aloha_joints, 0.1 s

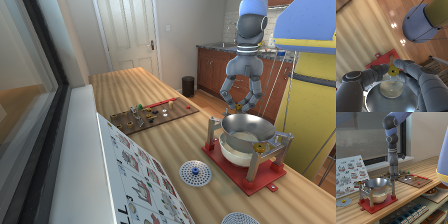R joints 99 25 -117 127 -67 -7 52, 537 -56 171, 0 0 -100, -74 68 0, 13, tips 0 -18 176, 15 13 177, -15 21 178. Torso joints 918. Base. Camera 1030 261 455, -44 -75 -49, -84 54 -6
[1.720, 0.430, -2.043, 2.219, -1.162, -0.131, 0.900, 0.08, 0.000, -0.018, 0.176, 0.015, 0.013, 0.177, -0.015, 0.021, 0.178, 0.918, 0.000, 0.000, 0.000]

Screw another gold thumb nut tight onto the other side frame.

[1.721, 0.427, -2.042, 2.215, -1.161, -0.126, 0.865, 0.10, 0.000, -0.020, 0.176, 0.015, 0.013, 0.176, -0.015, 0.022, 0.178, 0.918, 0.000, 0.000, 0.000]
